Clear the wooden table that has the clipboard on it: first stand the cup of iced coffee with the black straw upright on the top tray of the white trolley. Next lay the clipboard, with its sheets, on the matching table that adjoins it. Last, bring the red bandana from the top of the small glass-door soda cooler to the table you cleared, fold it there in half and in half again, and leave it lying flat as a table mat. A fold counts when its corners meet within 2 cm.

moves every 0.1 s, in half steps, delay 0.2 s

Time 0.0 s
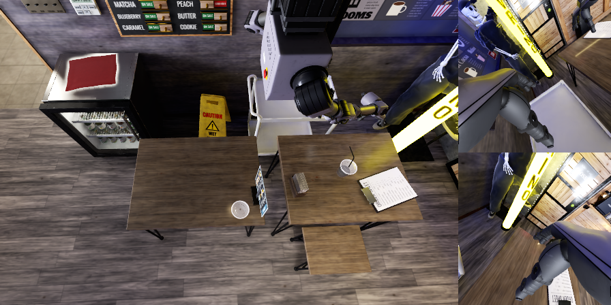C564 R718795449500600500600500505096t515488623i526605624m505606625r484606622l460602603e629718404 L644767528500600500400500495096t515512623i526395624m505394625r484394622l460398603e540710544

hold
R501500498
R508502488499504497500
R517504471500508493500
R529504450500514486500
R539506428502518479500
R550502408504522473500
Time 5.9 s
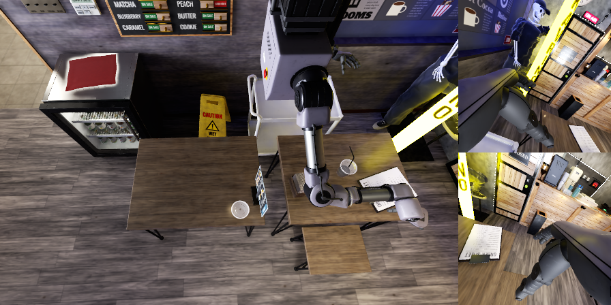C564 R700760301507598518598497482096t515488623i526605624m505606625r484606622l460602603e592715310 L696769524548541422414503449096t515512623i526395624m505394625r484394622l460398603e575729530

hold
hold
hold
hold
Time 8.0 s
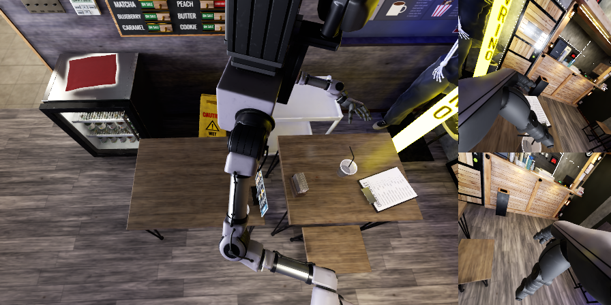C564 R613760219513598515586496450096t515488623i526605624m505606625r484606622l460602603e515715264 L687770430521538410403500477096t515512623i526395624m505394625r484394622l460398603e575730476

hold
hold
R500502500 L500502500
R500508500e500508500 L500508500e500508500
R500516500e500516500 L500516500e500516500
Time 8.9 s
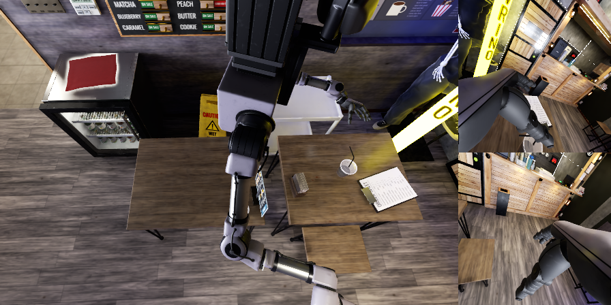C564 R613764219512598515586497450096t515488623i526605624m505606625r484606622l460602603e515720264 L687774430521538410403500477096t515512623i526395624m505394625r484394622l460398603e575735476

R500554500e502550504 L500554500e502546497
R500556500e502550504 L500554500e502546497
R500548500e501546503 L500548500e501544498
R500544500e500544500 L500544500e500544500
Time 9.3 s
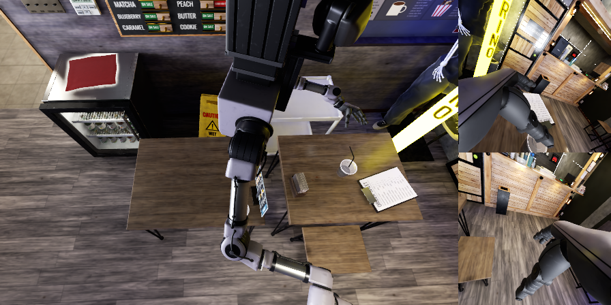C564 R613774219512598515586497450096t515488623i526605624m505606625r484606622l460602603e515730265 L687785430521538410403500477096t515512623i526395624m505394625r484394622l460398603e576744476

R500542500e500544500 L500542500e500544500
R500544500e500544500 L499544502e500544500
R500542500e500542500 L499542502e500542500
R500540500e498542499 L500542500e500542500
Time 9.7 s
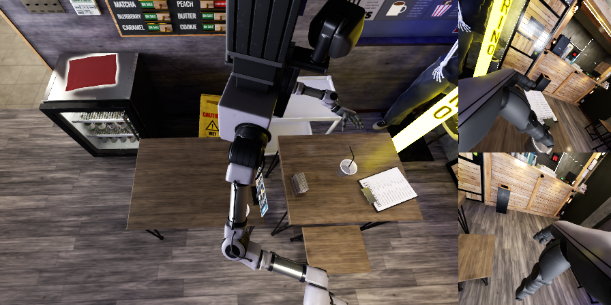C564 R613783219512598515586497450096t515488623i526605624m505606625r484606622l460602603e515739265 L687794430521538410403500477096t515512623i526395624m505394625r484394622l460398603e576753476

R500542500e500544500 L500542500e500544500
R500542500e500544500 L500542500e500544500
R500544500e500544500 L500544500e501544498
R500544500e500544500 L502544501e500544500
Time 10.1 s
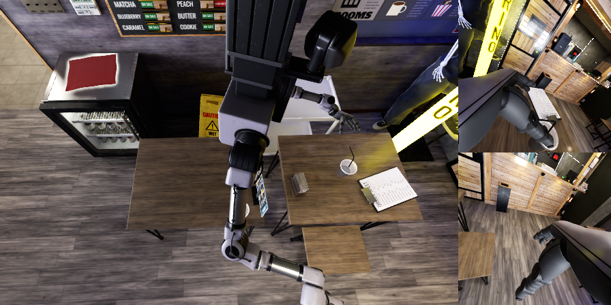C564 R613792219512598515586497450096t515488623i526605624m505606625r484606622l460602603e515747265 L687803430521538410403500477096t515512623i526395624m505394625r484394622l460398603e575762476

R500544500e500544500 L500544500e500544500
R500544500e500544500 L500544500e500544500
R500542500e500544500 L500544500e500544500
R500546500e500546500 L500546500e500546500
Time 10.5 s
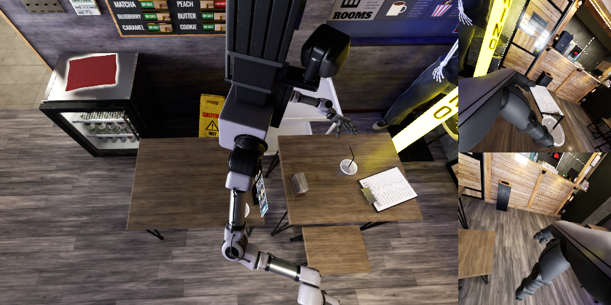C564 R613801219512598515586497450096t515488623i526605624m505606625r484606622l460602603e515756265 L687812430521538410403500477096t515512623i526395624m505394625r484394622l460398603e576771476

R500546500e500546500 L500544500e500544500
R500544500e500544500 L500542500e500544500
R500542500e500542500 L500542500e500544500
R500540500e500542500 L500542500e500542500
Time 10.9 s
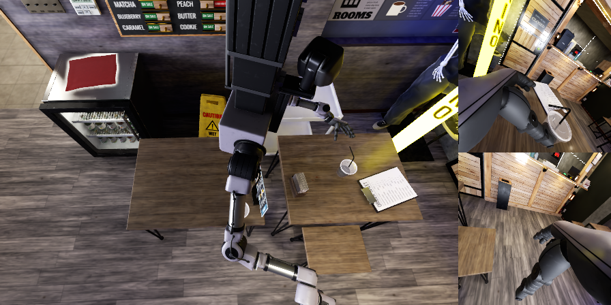C564 R613810219512598515586497450096t515488623i526605624m505606625r484606622l460602603e515766265 L687821430521538410403500477096t515512623i526395624m505394625r484394622l460398603e576780476

R500542500e500542500 L500544500e500542500
R500542500e500542500 L500542500e500542500
R500542500e500542500 L500542500e500542500
R500542500e500542500 L500542500e500542500
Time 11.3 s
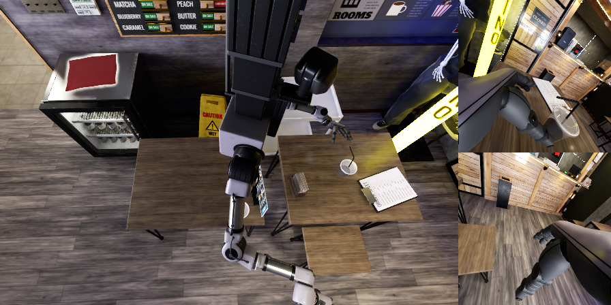C564 R613819219512598515586497450096t515488623i526605624m505606625r484606622l460602603e515774265 L687830430521538410403500477096t515512623i526395624m505394625r484394622l460398603e576789476

R500542500e500542500 L500542500e500542500
R500540500e500542500 L500540500e500542500
R500540500e498542499 L500540500e499542502
R500538500e499540497 L500538500e499542502
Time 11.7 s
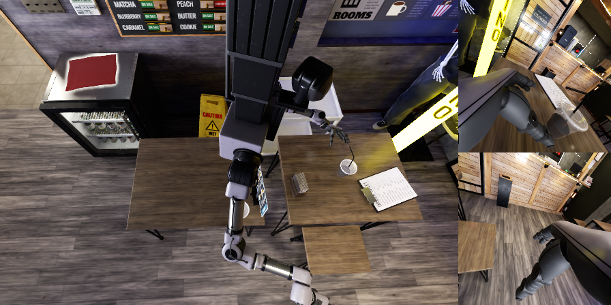C564 R613827219512598515586497450096t515488623i526605624m505606625r484606622l460602603e515783265 L687838430521538410403500477096t515512623i526395624m505394625r484394622l460398603e576797476

R500530500e496536495 L500530500e497540505
R500522500e498528496 L500522500e498530503
R500514500e498516499 L500514500e499518502
hold
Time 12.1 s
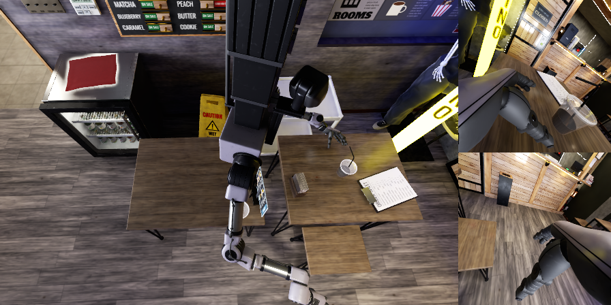C564 R614834219512598515586496450096t515488623i526605624m505606625r484606622l460602603e515790264 L687845430521538410403500477096t515512623i526395624m505394625r484394622l460398603e575805476

hold
L505506482
L512512460
L521518437
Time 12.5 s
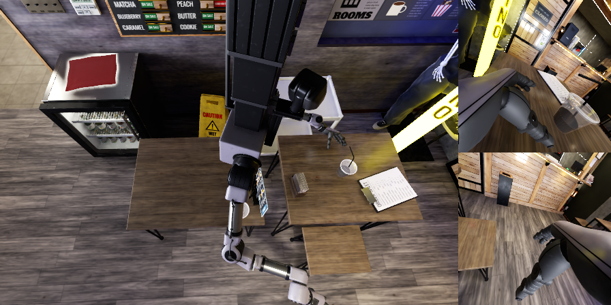C564 R613836219512598515586497450096t515488623i526605624m505606625r484606622l460602603e515791264 L687846430521538410403500477096t515512623i526395624m505394625r484394622l460398603e575806475

L525522423
L526520419
L524516418
L520508424
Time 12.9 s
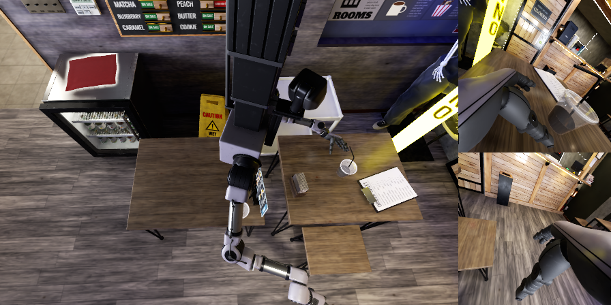C564 R613836219512598515586497450096t515488623i526605624m505606625r484606622l460602603e515791264 L691850417521538410403500478096t515512623i526395624m505394625r484394622l460398603e580811461

L518504430
L517502436
L515502442
L511500452
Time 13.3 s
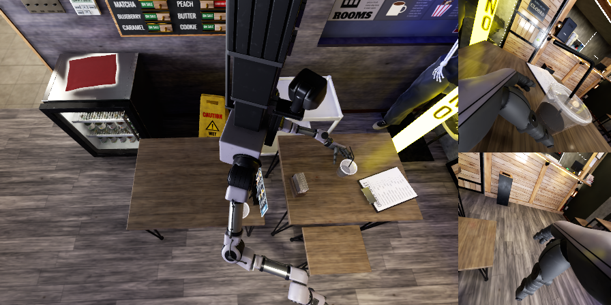C564 R613836219512598515586497450096t515488623i526605624m505606625r484606622l460602603e515791264 L695852402521538410403500478096t515512623i526395624m505394625r484394622l460398603e583813447

L510500461
L507502471
L505500479
L502500489
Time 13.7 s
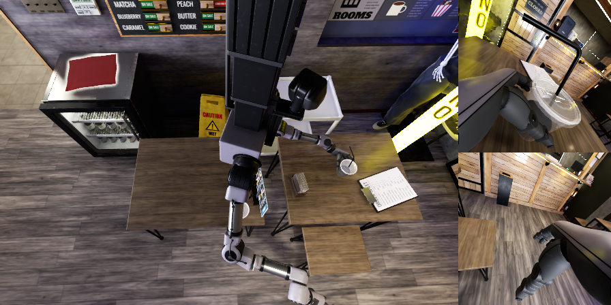C564 R613836219512598515586497450096t515488623i526605624m505606625r484606622l460602603e515791264 L698852392521538410403500478096t515512623i526395624m505394625r484394622l460398603e585813440

L501500496
hold
hold
hold
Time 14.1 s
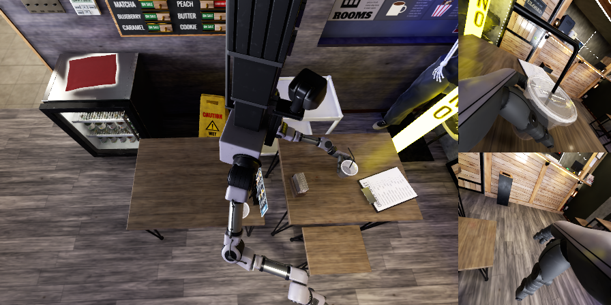C564 R613836219512598515586497450096t515488623i526605624m505606625r484606622l460602603e515791264 L698852390521538410403500477096t515512623i526395624m505394625r484394622l460398603e586813439

hold
hold
hold
Lt500497501i500503501m500503500r500504500l501502501
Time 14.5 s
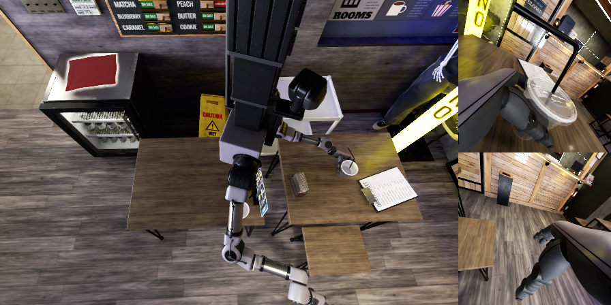C564 R613836219512598515586497450096t515488623i526605624m505606625r484606622l460602603e515791264 L698852390521538410403500477096t515512623i526395624m505394625r484394622l460398603e586813439

Lt500495501i500505501m500505500r500505500l501503502
L502500501m500505500r500505500
Lt500501500i500505500m500505500r500505500
Li500505500m500505500r500505500l500502501
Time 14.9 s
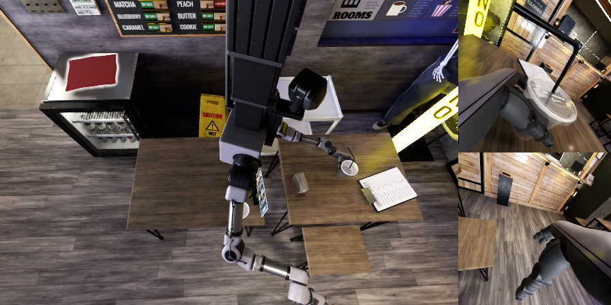C564 R613836219512598515586497450096t515488623i526605624m505606625r484606622l460602603e515791264 L698852390521538410403500477096t515509624i525399626m505398625r484398622l461400604e586813439

Li500505500m500505500r500505500l501502501
Li500504500m500505500r500505500l501503501
Li500504500m500505500r500505500l501503501
Li500504500m500505500r500505500l500501500
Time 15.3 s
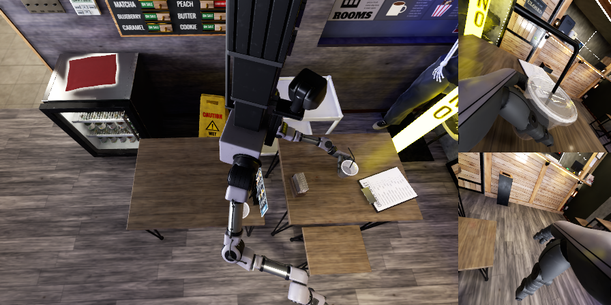C564 R613836219512598515586497450096t515488623i526605624m505606625r484606622l460602603e515791264 L698852390521538410403500477092t515511623i525405626m505404625r485404622l461403606e586813439

Li500504500m500505500r500505500l500501501
Li500504500m500505500r500505500l501504502
Li500504500m500505500r500505500l502507503
Li500504500m500505500r500505500l500501500
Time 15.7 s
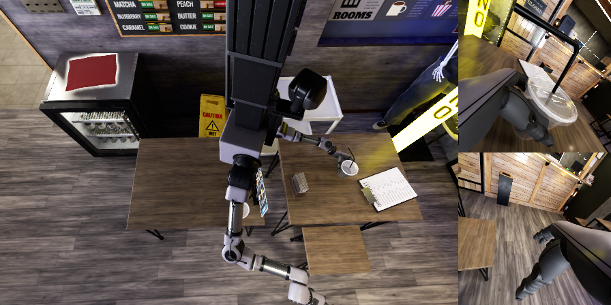C564 R613836219512598515586497450096t515488623i526605624m505606625r484606622l460602603e515791264 L698852390521538410403500477086t515511623i524410626m505410625r485411622l462405607e586813439

Li500504500m500505500r500505500l500501500
Li500499500m500505500r500505500l501503501
Lt500496501i500500499m500500499l501504500
Lt500490503i500502500l501506500
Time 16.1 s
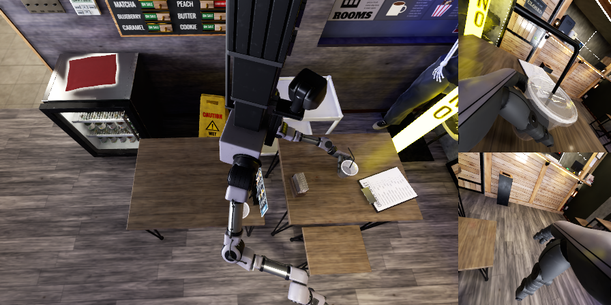C564 R613836219512598515586497450096t515488623i526605624m505606625r484606622l460602603e515791264 L698852390521538410403500477082t515511623i524414625m505416625r486417622l463412609e586813439

Lt500486503i500505500m500501500l501505499
Lt500486503i500506500m500504500r500502500
Lt500488502i499507500m500505500
Lt500491502
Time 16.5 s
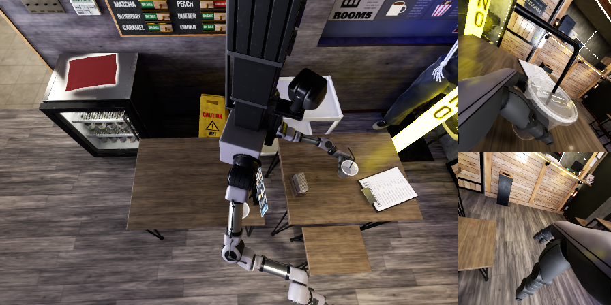C564 R613836219512598515586497450096t515488623i526605624m505606625r484606622l460602603e515791264 L698852390521538410403500477078t515506625i524413625m505414625r486418622l465420610e586813439

hold
hold
L498490499r500503500
L498476499
